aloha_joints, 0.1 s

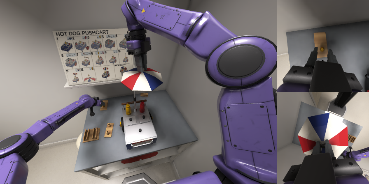R joints 142 5 45 53 93 145 -58, 517 -117 498, -18 -11 -98, -52 85 0, 18. L joints 75 34 87 65 -95 -46 29, 718 197 78, 55 -21 -81, -36 -93 0, 36. Torso joints 814. Base. Head -12 43. Camera 131 -17 715, 71 -15 -68, -21 -98 0
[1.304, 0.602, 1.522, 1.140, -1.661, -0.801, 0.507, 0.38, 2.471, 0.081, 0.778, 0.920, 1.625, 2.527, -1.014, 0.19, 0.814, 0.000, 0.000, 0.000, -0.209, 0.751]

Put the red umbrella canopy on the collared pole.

[1.305, 0.603, 1.521, 1.143, -1.663, -0.801, 0.509, 0.38, 2.372, 0.003, 0.809, 0.810, 1.650, 2.503, -0.840, 0.00, 0.814, 0.000, 0.000, 0.000, -0.209, 0.751]
